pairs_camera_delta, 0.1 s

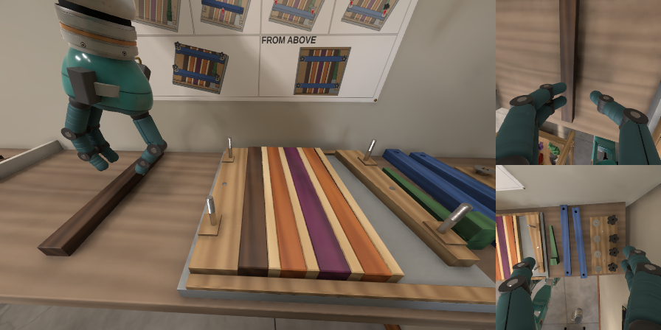R 399 -136 127, 1 67 74, 100 3 -4, 126, tips 0 -75 146, 12 74 147, -12 74 147. L -193 -6 257, -28 79 55, 96 25 13, 34, tips 0 26 146, 12 -25 147, -12 -25 147. Base. Head 9 33. Camera 210, 0 -84 -55

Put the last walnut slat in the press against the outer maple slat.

R: position x=+0 y=+0 z=+0 rotation rx=+0.0 ry=+0.1 rz=-0.1 thumb thumb_x=+0 thumb_y=+0 thumb_z=+0 index index_x=+0 index_y=+0 index_z=+0 middle middle_x=+0 middle_y=+0 middle_z=+0 | L: position x=-28 y=+5 z=+4 rotation rx=-1.1 ry=+5.1 rz=-6.0 grip=-1 thumb thumb_x=+0 thumb_y=+0 thumb_z=+0 index index_x=+0 index_y=+1 index_z=+0 middle middle_x=+0 middle_y=+0 middle_z=+0 | base forward=+0 left=+0 turn_left=+0.0 | head pan=-0.1 tilt=-0.1
